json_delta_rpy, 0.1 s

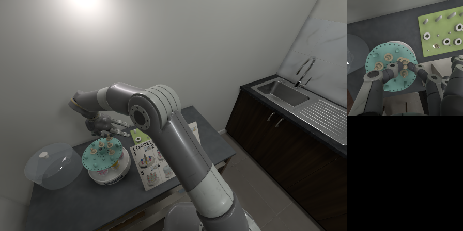R 516 521 270, 18 4 -98, 19 -98 0, 9, tips 0 -17 176, 30 117 163, 0 15 178, -30 116 164. Base. Camera 21 156 906, 71 -1 -70, -2 -100 0

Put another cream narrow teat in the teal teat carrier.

{"arm": {"position": {"x": -21.3, "y": 6.3, "z": 0.9}, "rotation": {"roll": -0.1, "pitch": 0.2, "yaw": 3.2}, "grip": 0.00}}
